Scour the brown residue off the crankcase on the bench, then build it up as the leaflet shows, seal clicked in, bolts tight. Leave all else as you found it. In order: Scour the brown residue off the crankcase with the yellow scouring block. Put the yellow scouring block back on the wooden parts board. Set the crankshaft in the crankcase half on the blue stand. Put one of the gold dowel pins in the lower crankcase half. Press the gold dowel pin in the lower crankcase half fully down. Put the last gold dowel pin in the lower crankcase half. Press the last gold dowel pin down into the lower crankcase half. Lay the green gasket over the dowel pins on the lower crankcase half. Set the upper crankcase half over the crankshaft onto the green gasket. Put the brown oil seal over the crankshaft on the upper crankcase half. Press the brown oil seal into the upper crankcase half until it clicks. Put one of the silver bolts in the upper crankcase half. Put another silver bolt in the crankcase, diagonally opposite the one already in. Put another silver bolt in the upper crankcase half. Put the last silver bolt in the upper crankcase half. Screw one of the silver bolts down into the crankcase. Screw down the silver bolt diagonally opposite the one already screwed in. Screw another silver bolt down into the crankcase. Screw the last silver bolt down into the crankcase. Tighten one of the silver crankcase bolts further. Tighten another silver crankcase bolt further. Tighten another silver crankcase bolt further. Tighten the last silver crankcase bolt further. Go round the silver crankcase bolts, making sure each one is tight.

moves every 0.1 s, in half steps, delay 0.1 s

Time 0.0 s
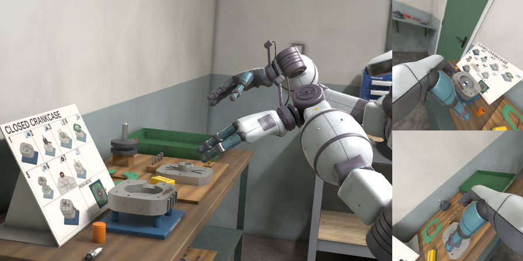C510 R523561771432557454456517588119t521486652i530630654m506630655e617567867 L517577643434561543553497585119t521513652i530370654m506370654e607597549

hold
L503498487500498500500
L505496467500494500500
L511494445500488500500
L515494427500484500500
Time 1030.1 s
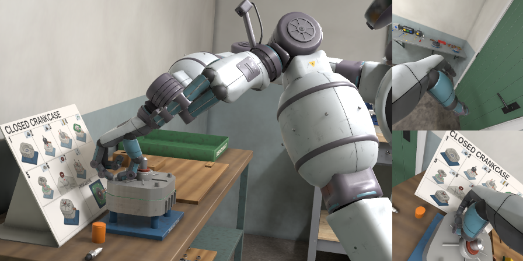C510 R454600631500600499403500523000t524543633i528571636m509555593e538528725 L490537503422561513514496599068t521502653i521382655m509446593e584595474

Rt500505500i500495500
R502504499t501504498i501496498
Rt502512494i502489494m500499496
Rt503518490i504483489
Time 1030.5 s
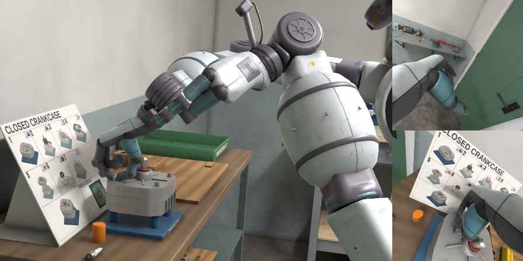C510 R454600631500600500405500531000t524544635i527570637m509555593e537527722 L490537503422561513514496599068t521502653i521382655m509446593e583595474

Rt503520489i504481488m500499496
R501504497500506500500m500500496
R503504496500522500500m500500496
R503504496500530500500m500500496
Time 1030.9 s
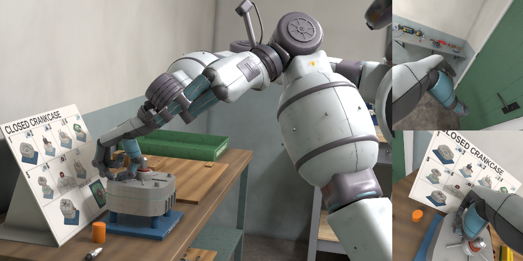C510 R454600631500600500406500534000t523544634i527570636m509554587e537527722 L490537503422561513514496599068t521502653i521382655m509446593e583595474

Rm500500496
hold
Rm500500496
hold
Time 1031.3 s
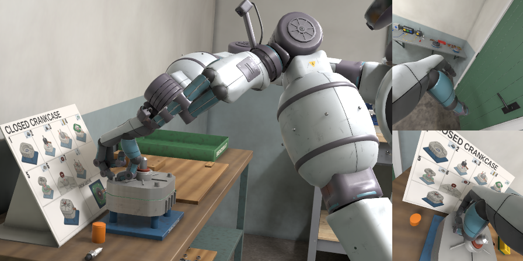C510 R454600631500600499410500544000t523544634i527570636m509554583e536528719 L490537503422561513514496599068t521502653i521382655m509446593e583595474

R500504496502502499500m500501497
R500506496502514499500
R502506495500530500500e488496466
R502506495500526500500
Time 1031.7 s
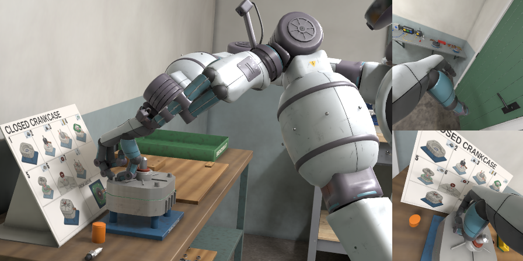C510 R454600631500600500413500550000t523544634i527570636m509555580e535528717 L490537503422561513514496599068t521502653i521382655m509446593e583595474

Ri504481489m500501499
hold
hold
hold
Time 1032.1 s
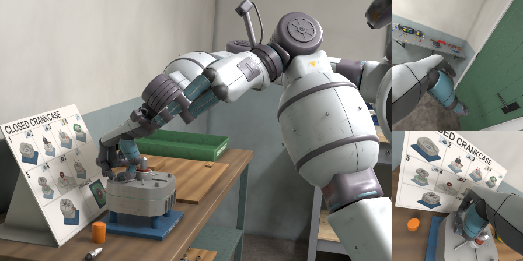C510 R455600631499600500418500557000t522545634i527569636m509556579e534527714 L490537503422561513514496599068t521502653i521382655m509446593e584595474

R499506494500518500500
R499506494499532498500
R499506494501526497500
R497506495502512499500
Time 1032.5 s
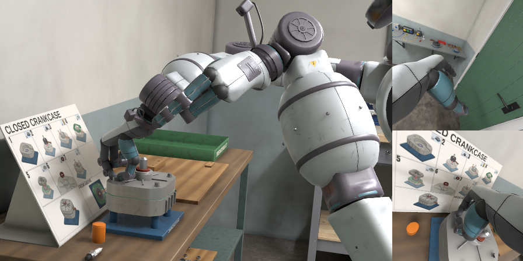C510 R455600631500600499426500568000t522545634i527569636m509556579e533528711 L490537503422561513514496599068t521502653i521382655m509446593e584595474

hold
hold
hold
R497506495499516498500
